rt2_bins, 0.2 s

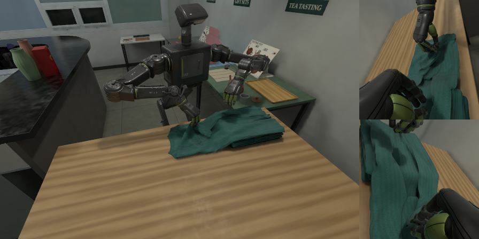R 354 -127 882, 0 10 -99, 81 58 6, 0, tips 15 37 126, 22 49 125, 5 52 127, -12 47 122, -28 49 110. L 378 87 963, 1 0 -100, -34 94 0, 4, tips 15 -37 124, 21 -56 125, 4 -57 125, -12 -57 122, -28 -59 109. Base. Camera 979 -520 1488, -70 33 -63, 45 89 -3

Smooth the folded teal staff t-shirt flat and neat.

0 125 126 137 130 134 138 255 128 128 128 128 128 128 128 128 128 128 128 128 128 128 128 128 128 128 128 128 128 243 128 128 128 128 128 128 128 128 128 128 128 128 128 128 128 128 128 128
